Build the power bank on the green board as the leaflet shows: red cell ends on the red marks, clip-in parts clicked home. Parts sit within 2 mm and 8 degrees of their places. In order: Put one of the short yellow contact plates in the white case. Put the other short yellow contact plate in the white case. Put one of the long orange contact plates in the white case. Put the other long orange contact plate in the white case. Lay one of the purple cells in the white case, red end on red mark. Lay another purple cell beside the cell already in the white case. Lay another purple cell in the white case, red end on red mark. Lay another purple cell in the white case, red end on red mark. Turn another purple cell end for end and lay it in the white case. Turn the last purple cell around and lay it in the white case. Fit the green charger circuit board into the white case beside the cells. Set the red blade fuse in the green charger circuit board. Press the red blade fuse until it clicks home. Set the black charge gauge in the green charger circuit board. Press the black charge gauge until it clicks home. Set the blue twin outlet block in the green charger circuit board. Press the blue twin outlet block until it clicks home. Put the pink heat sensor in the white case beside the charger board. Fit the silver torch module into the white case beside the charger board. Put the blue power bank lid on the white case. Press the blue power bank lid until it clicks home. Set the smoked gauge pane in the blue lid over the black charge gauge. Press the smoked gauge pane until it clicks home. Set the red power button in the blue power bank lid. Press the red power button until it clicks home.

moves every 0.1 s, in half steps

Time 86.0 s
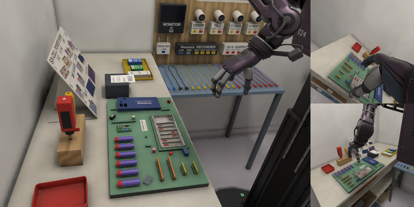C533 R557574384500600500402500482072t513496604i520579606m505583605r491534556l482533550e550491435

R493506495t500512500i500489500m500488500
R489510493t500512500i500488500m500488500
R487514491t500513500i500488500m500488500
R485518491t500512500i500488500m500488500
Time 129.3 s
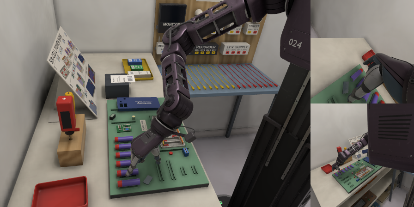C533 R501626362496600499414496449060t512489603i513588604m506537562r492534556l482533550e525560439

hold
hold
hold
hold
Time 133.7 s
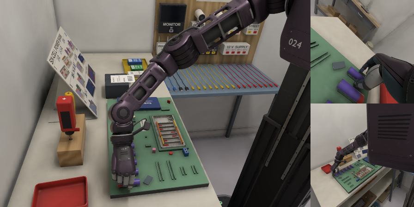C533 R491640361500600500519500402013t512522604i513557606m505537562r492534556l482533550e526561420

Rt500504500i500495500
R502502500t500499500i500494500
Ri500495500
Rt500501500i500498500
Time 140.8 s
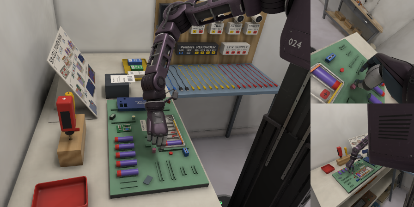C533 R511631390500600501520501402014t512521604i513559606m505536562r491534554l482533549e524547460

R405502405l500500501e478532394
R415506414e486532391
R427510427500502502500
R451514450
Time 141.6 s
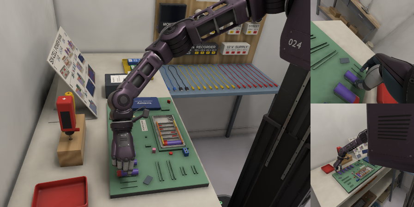C533 R490635369500600501519501402014t512521604i513559606m505537562r491534555l482533550e522556431

hold
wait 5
R504498500
hold
hold
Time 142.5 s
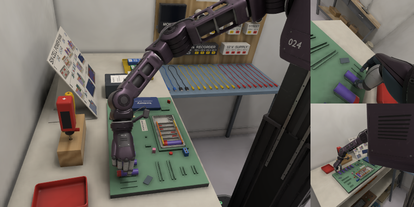C533 R490635369499600501519501402014t512521604i513559606m505537562r491534555l482533550e522556432

R502498500
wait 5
R500504504498500500500
R499510508498500498500
R499518506
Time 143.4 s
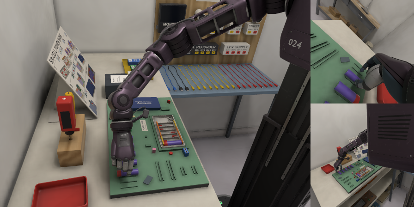C533 R489635370500600500519500402014t512521604i513559606m505537562r491534555l482533550e523557431

R502524502
R502524500
R504518500t500505500i500494500
R504512500
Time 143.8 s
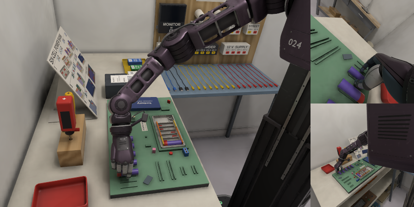C533 R489640370501600500519500402013t512521604i513558606m505537562r491534555l482533550e525560428

R502506500i500494500
Rt500499500i500494500
Rt501500500i500496500
Rt500506499i501494498m500500499
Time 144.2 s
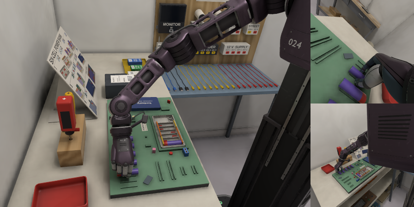C533 R489641370501600500519499402009t513523605i513552606m505537562r491534555l482533550e525561427

Rt501512497i502490496m500500497r500500498l501500498
Rt501515496i502487495
Rm500500497r500500498
R502490498t501515496m500500497r500500498l501500498
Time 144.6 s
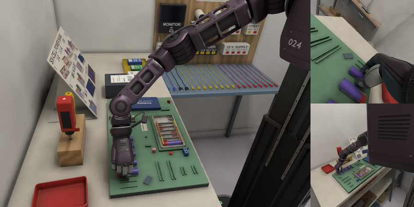C533 R489641370500600500519500402006t513525604i513551605m505537560r491534554l482533548e525561427

R502482498r500500498
R502468500i502487495m500500497r500500498l500500498
R506462501
R511462507m500500498r500500498l500500498
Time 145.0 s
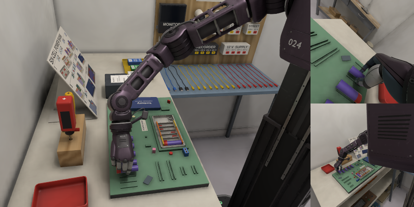C533 R489636370500600500519500402006t513525605i513551605m505537556r492534551l482533546e523558431

R518470516m500500498r500500498
R531478533e492472563
R549482550m500500498r500501498l500501498
R565486566
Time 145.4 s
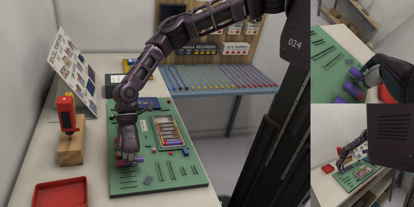C533 R494631376500600500519500402006t513525605i513551605m506537554r492534549l482533544e521552443

R574488577
R580492585
R580494585m500501499r500501499l500501500
R582498585500502500500e528468586
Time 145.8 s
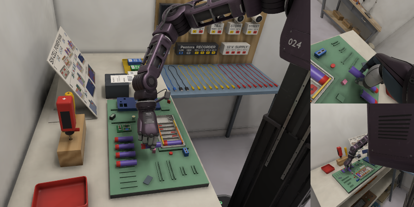C533 R508630392500600500519500402006t513525605i513551605m506537553r492535548l482534543e525547462

R578500581e529468576
R571504574
R560508563
R542514544
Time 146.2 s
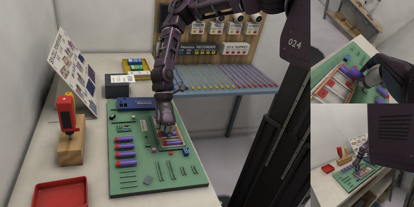C533 R522631406499600499518500402007t513525605i513551605m506538553r492536547l482535543e531542475

R527516526
R513518511
R506514503
R502508498
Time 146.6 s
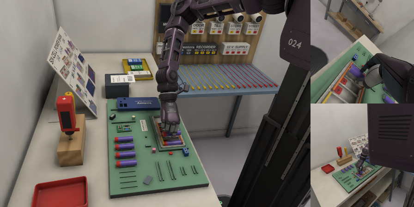C533 R525634410500600499518500402007t513525605i513551605m506538553r492536547l482535543e533543477

hold
hold
hold
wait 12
R500504498501502506500
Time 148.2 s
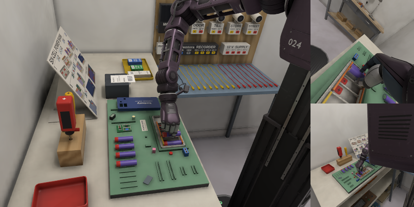C533 R525634410500600500518500402007t513525605i513551605m506538553r492536547l482535543e533543477

R502506496499504510500
R504506496497502510500
hold
R504502500500500500500
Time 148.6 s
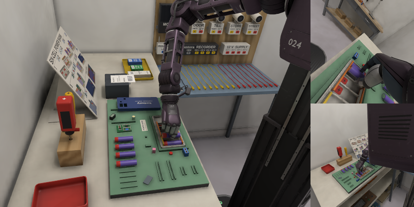C533 R525636410494600498517499401007t513525605i513551605m506538553r492536547l482535543e533543476

R504502500502502496500
R504504498503500492500
R502506498503500490500
R500506496501500490500
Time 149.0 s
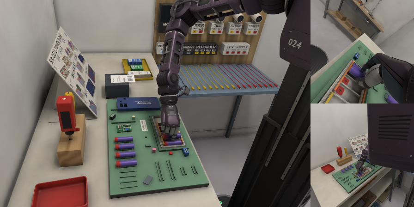C533 R525636410499600500517500401007t513525605i513551605m506538553r492536547l482535543e533544476

R500504498501500492500
R500502498
hold
hold
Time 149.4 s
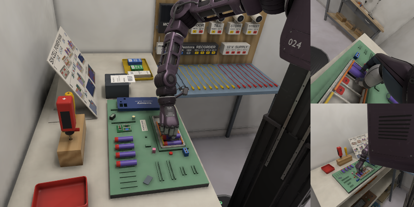C533 R525637410503600500517500401007t513525605i513551605m506538553r492536547l482535543e533546475

hold
hold
R502496498t501508498i501494498
R502494498t500501500i500499500
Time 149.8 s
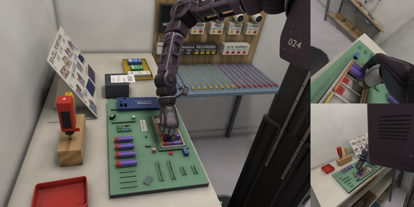C533 R525637410503600500517500401007t513525605i513551605m506538553r492536547l482535543e533546475

Rt500498500i500502500
Rt500496500i500504500
hold
R502498498
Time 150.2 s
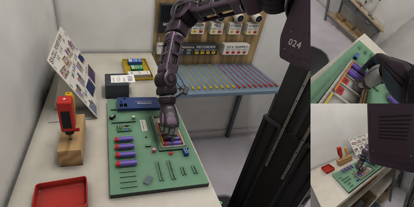C533 R525637410502600500517500401012t512521605i513554605m506538553r492536547l482535543e533545475

R502492498
R500486496t500498500i499504500m500500502r500500501l500499501
R493480491t500499500m500499505r500499504l500500502
R482476482i500502500r500499503l500499504
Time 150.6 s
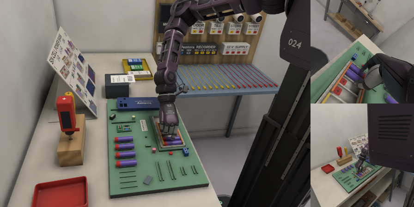C533 R524634409502600500517500401015t512520605i512558605m506537556r492535550l481535544e533544476

R463478465m500500504r500499506l500499502e482496478
R443484449m500500505r500499504l501498503e474504460
R421490433r500499504l501499503e468516441
R408494422500498502500m500499503r500500502l501499503e467526427
